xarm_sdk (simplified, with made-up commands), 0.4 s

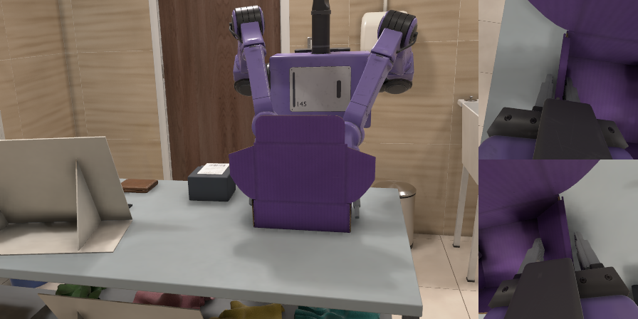R 576 -124 49, 50 3 -86, -3 -100 -5, 58. L 589 94 27, 55 4 -83, -6 -99 -9, 21. Base. Camera 1769 61 493, -94 -20 -26, -19 98 -4
right.set_servo_cartesian([576.5, -123.8, 48.9, -176.6, -30.2, -3.3])
right.set_gripper_position(522)
left.set_servo_cartesian([588.5, 93.5, 26.7, -173.9, -33.3, -6.6])
left.set_gripper_position(193)
base.move(0.0, 0.0, 0.0)

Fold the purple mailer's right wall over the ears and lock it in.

right.set_servo_cartesian([580.7, -135.3, 39.1, -182.3, -34.9, -0.2])
right.set_gripper_position(370)
left.set_servo_cartesian([591.4, 93.3, 16.4, -173.2, -34.7, -6.6])
